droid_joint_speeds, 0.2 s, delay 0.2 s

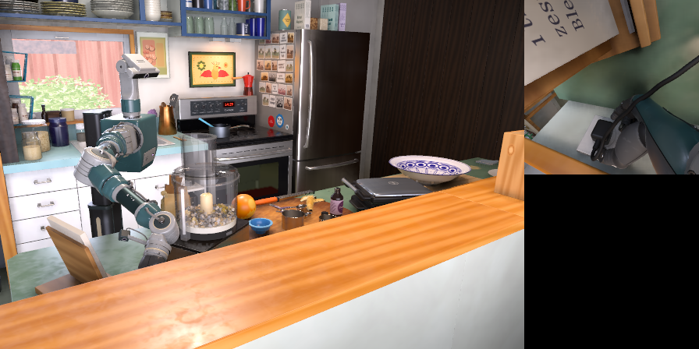R joints 95 79 -122 55 48 -59 -86, 371 -849 75, -6 -100 0, -2 0 -100, 36, tips 15 12 124, 15 82 125, 6 43 74, -10 40 66, -21 39 60. Torso joints 715. Base. Camera 753 -1623 612, -10 96 -27, 99 10 1

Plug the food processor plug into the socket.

[0.00, 0.00, 0.00, 0.00, 0.00, 0.00, 0.00, 0.63, 0.000, 0.000, 0.000, 0.000, 0.000, 0.000, 0.000, 0.000, 0.000, 0.000, 0.000, 0.000, 0.000, 0.000, 0.000, 0.000, 0.000, 0.000, 0.00]
